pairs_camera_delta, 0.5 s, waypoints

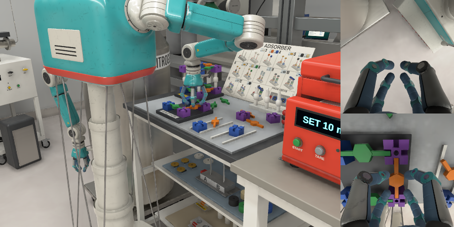R 101 -47 1389, 5 94 34, -17 34 -92, 40, tips 0 -27 123, 27 0 123, 0 27 123, -27 0 122. L -457 287 1706, 4 94 34, 76 19 -62, 20, tips 0 17 123, 17 0 123, 0 -17 123, -17 0 123. Base. Camera 1361, -4 -94 -34

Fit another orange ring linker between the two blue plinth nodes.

R: position x=+26 y=+0 z=-42 rotation rx=-0.6 ry=-15.1 rz=-5.5 grip=+11 thumb thumb_x=+0 thumb_y=-5 thumb_z=+0 index index_x=+6 index_y=+0 index_z=+0 middle middle_x=+0 middle_y=+6 middle_z=+0 ring ring_x=-6 ring_y=+0 ring_z=+1 | L: position x=+0 y=+0 z=+0 grip=-1 thumb thumb_x=+0 thumb_y=+0 thumb_z=+0 index index_x=+0 index_y=+0 index_z=+0 middle middle_x=+0 middle_y=+0 middle_z=+0 ring ring_x=+0 ring_y=+0 ring_z=+0 | base forward=+0 left=+0 turn_left=+0.0
